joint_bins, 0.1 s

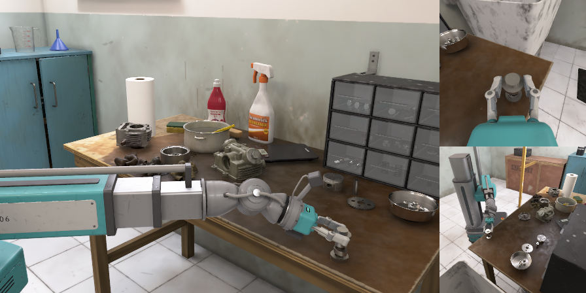R joints 79 66 64 -36 -25 -141, 149 -782 59, -8 -94 -34, -100 8 -1, 35. Torso joints 367. Camera -576 -578 483, 95 6 -32, 7 -100 1

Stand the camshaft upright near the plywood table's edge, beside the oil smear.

128 128 128 128 128 128 255 128
